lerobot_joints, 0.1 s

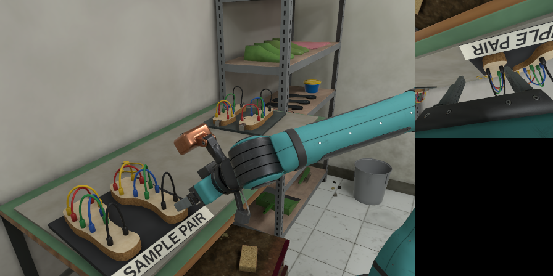R joints -45 -27 129 -49 53 72, 453 205 78, 76 -8 -64, 9 100 -1, 88. Camera 47 670 490, 56 -73 -39, -81 -58 -6
{"j1.pos": -45.2, "j2.pos": -27.3, "j3.pos": 129.1, "j4.pos": -48.7, "j5.pos": 52.9, "j6.pos": 72.1, "grip.pos": 80}

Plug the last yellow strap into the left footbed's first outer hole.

{"j1.pos": -47.7, "j2.pos": -25.3, "j3.pos": 128.4, "j4.pos": -49.5, "j5.pos": 52.9, "j6.pos": 74.7, "grip.pos": 80}
